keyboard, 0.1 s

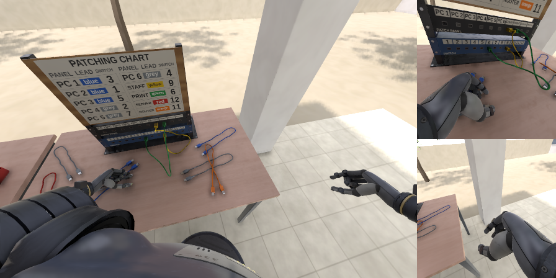R 443 469 196, -58 77 29, 45 0 90, 17, tips 15 25 124, 15 69 126, 6 43 74, -10 40 66, -22 39 60. L -379 624 274, 68 72 12, 18 0 -98, 17, tips 15 -24 124, 15 -70 126, 7 -43 74, -10 -40 66, -21 -39 60. Base. Head 18 50. Camera 1461, 0 76 65, 100 0 0

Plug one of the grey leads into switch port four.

L> a15 r3 s11
